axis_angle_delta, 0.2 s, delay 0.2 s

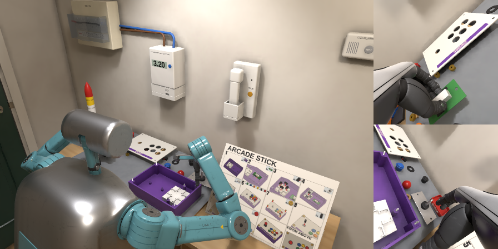R 503 -166 144, 0 0 -100, 91 42 0, 96, tips 15 -12 123, 21 106 124, 4 106 125. L 451 390 81, -1 1 -100, -100 -6 1, 11, tips 15 -33 125, 21 -59 125, 4 -60 126. Base. Camera -244 -657 842, 71 53 -46, 59 -81 -1

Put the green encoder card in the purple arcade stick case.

right position: 0.0 0.0 0.0; rotation: 0.98 0.06 0.19 0.1; thumb: 0.0 0.0 0.0; index: 0.0 0.0 0.0
left position: 3.3 -7.8 1.0; rotation: -0.31 -0.38 -0.87 1.3; gripper: 0.0; thumb: 0.1 -1.5 -0.5; index: -0.1 1.0 -0.4; middle: 0.0 0.5 -0.2
base: 0.0 0.0 0.0
